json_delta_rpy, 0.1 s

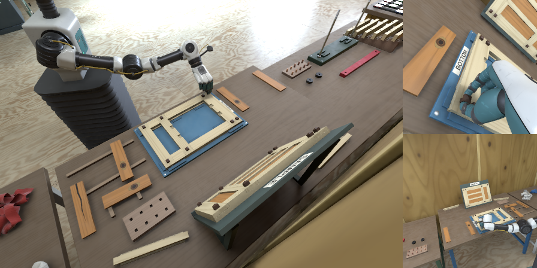R 700 -220 874, 2 -5 -100, 46 -89 5, 3, tips 16 34 124, 16 58 125, 7 45 63, -10 43 55, -22 42 51. Base. Camera 628 -1039 1560, 1 62 -79, 99 -10 -6

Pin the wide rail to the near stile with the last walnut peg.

{"arm": {"position": {"x": -0.7, "y": -0.2, "z": 4.3}, "grip": 0.06}}
